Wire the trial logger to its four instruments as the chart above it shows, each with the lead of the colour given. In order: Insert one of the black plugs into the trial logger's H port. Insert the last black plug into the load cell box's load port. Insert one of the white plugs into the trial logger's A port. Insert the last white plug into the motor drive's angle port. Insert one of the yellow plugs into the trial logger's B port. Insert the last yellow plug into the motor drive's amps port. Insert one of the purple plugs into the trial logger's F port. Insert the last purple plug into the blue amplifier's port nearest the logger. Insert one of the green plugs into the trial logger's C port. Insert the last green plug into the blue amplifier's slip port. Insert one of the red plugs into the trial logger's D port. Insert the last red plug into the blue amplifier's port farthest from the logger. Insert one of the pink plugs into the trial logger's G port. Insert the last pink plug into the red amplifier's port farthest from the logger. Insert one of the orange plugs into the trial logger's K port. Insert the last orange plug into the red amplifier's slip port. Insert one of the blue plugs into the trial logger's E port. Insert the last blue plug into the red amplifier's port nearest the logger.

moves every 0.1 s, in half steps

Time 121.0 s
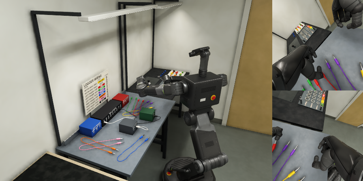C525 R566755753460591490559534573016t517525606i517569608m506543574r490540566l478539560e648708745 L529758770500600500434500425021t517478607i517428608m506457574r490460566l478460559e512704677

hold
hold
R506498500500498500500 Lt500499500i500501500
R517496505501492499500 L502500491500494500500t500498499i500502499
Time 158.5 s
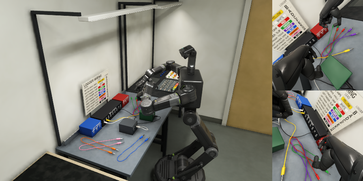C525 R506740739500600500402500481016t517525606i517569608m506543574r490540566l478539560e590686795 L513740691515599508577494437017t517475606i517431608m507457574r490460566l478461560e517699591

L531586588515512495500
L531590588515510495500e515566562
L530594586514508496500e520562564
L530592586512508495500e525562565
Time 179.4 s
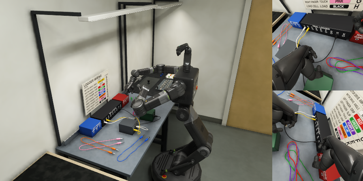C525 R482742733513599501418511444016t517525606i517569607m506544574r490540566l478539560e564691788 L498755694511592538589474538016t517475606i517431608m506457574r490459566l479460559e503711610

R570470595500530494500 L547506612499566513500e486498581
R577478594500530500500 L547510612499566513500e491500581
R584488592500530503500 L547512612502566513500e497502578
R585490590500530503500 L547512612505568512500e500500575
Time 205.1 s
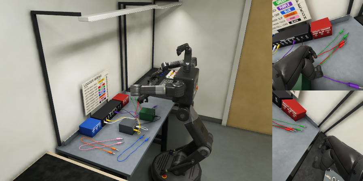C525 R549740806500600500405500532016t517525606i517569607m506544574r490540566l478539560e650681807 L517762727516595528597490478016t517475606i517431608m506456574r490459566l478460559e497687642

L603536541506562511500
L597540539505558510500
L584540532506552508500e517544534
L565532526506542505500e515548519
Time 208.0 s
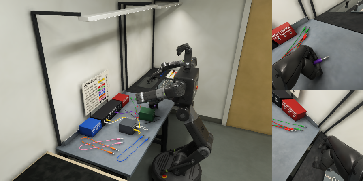C525 R549740806500600500405500532016t517525606i517569607m506544574r490540566l478539560e650681807 L545786743520595523575500434008t518470605i518437607m506457574r490460565l479461559e508713657

Lt500498501
Lt500496500i501505500
Lt500496500i501505500
Lt500498500i499500500
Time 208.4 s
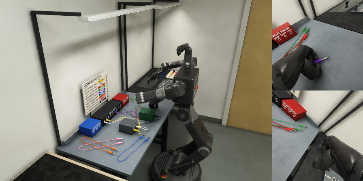C525 R549740806500600500405500532016t517525606i517569607m506544574r490540566l478539560e650681807 L545786743520595523575500434003t518467606i519441608m506457574r490460566l479460559e508713657

Lt501493497i501507496m500500499r500500499l500500499
Lt502484491i503515490m500500497r500500497l500500497
Lt503478486i505521485
Lt502483490i504516489m500500497r500500497
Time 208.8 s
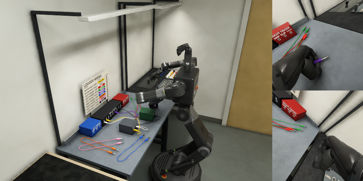C525 R549740806500600500405500532016t517525606i517569607m506544574r490540566l478539560e650681807 L545786743520595523575500434000t518465605i519443607m506457572r490460564l479460557e508713657

Lt501486493i503514493m500500497r500500497l501499498
Lt500491496i502510496m500500497l501499498
Lm500500497r500500497l500499498
Lt501488494i503512493m500500497r500500497l500500498
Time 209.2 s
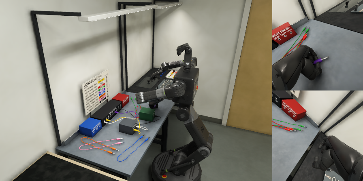C525 R549740806500600500405500532016t517525606i517569607m506544574r490540566l478539560e650681807 L545786743520595523575500434001t518465606i519443608m507457568r490460560l479459554e508713657

L500494497t502484491i503516490m500500497l500500498
L498486496t502482489i503517488m500500497r500499497l500499498
L492472490t502486492i503514492m500500497l500499498
L482462481500498500500t501490495i502510495m500500497e481470485
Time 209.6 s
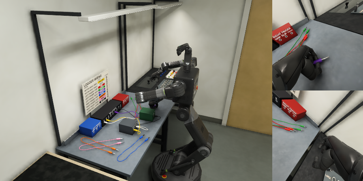C525 R549740806500600500405500532016t517525606i517569607m506544574r490540566l478539560e650681807 L545783743520595523575500434000t518465606i519443607m507456564r491459557l479459552e507711656

L467456468500496500500m500499498r499499499l500499499e473462470
L455454454500494500500e469458453
L443454443500492500500i502510494m500499500r499498499e467458435
L440456438501492499500e471458428
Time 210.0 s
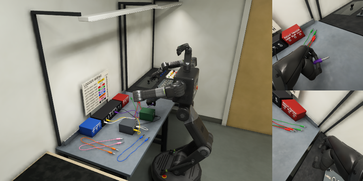C525 R549740806500600500405500532016t517525606i517569607m506544574r490540566l478539560e650681807 L536774734519595524578500437001t518465606i519443608m507456562r490458556l478458551e501703647

L439458437501492499500t501489494i502511493e475456426
L439458437500492500500t501490495i501510494
L436460437497490500500
L436460437499490499500
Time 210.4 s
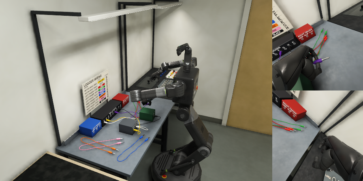C525 R549740806500600500405500532016t517525606i517569607m506544574r490540566l478539560e650681807 L524766722518595525581500442001t517465606i518443607m507455563r490457556l478458551e497695631

L437460435500492500500e496454418
L437460435500492500500e500450416
L437460435500492500500e507454420
L437460435500490500500e513458420
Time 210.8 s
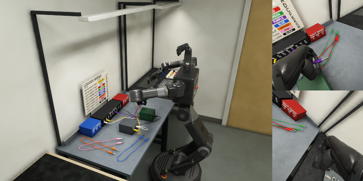C525 R549740806500600500405500532016t517525606i517569607m506544574r490540566l478539560e650681807 L510758709517595527585500447001t517465606i518443607m507455563r490457556l478458551e497685613

L437462435500490500500e517458421
L437462435500490500500
L440466432500488500500
L440470430500482500500
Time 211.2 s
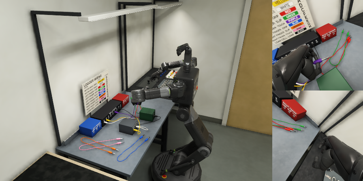C525 R549740806500600500405500532016t517525606i517569607m506544574r490540566l478539560e650681807 L498750696514595528589500454001t517465606i518443607m507455563r490457556l478458551e501678597

L442480424499476499500
L445488421499472499500e532490437
L449494419500468500500e534494444
L448498418499464501500
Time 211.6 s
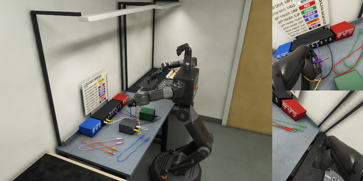C525 R549740806500600500405500532016t517525606i517569607m506544574r490540566l478539560e650681807 L486748680509595530596499472001t517465606i518443607m507455563r490457556l478458551e508676583

L448500418499462501500
L449500416500462500500
L449500416500464500500
L449500416500464500500e529500464
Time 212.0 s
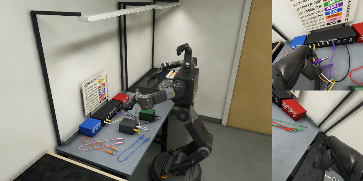C525 R549740806500600500405500532016t517525606i517569607m506544574r490540566l478539560e650681807 L476748663501595531600500498001t517465606i518443607m507455563r490457556l478458551e516678573

L448500418499464499500
L449498419500462500500
L448498421499460501500
L448496429499458501500
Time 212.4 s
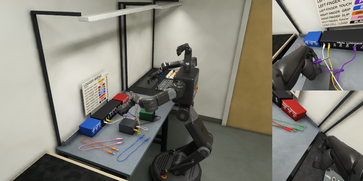C525 R549740806500600500405500532016t517525606i517569607m506544574r490540566l478539560e650681807 L465748647493595531597500524001t517465606i518443607m507455563r490457556l478458551e521678568

L445498442499452499500
L441506455499446499500t502489494i502511494
L439522469500442500500e453496549
L439544478499438501500t503486493i503513493
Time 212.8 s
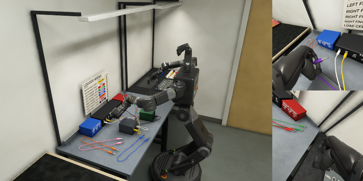C525 R549740806500600500405500532016t517525606i517569607m506544574r490540566l478539560e650681807 L453750636483595526582499557001t518465606i518443607m507455563r490457556l478458551e517678572

L441564485497438500500t502484491i503515491
L447586487497442500500t503482490i504517489
L451592491500452500500t502480488i504518487
L456588495500464500500t503478486i505520485e463544574
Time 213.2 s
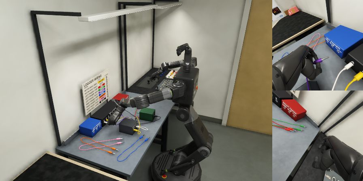C525 R549740806500600500405500532016t517525606i517569607m506544574r490540566l478539560e650681807 L441766633474595517553499585001t518465606i519443607m507455563r490457556l478458551e506685588

L462570501499476501500e471536568
L466548505499486501500
L475528507
L482516508t502480488i504519487
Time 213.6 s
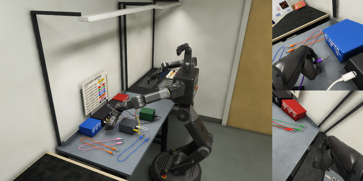C525 R549740806500600500405500532016t517525606i517569607m506544574r490540566l478539560e650681807 L434777634473595513542500591001t518465605i519443607m507455563r490457556l478458551e501691599

L490506505t502484491i504515490m500499499r500499499l500500499
Lt501488494i502512493m500499498
Lt501491495i502509494m500499499
Li501510494
